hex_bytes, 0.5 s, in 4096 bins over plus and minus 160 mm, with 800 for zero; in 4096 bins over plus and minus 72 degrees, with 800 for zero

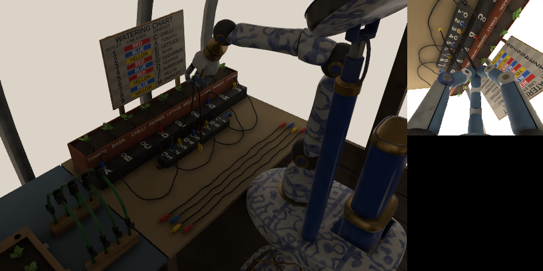R -41 639 1120, -39 84 37, -62 -54 57, 3, tips 0 -7 148, 9 6 148, -8 7 149. Base. Camera 1037, -1 62 79, 100 1 0

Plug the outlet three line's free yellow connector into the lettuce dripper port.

64751D77B8257F6804FFF800800800800800800800800800800800800
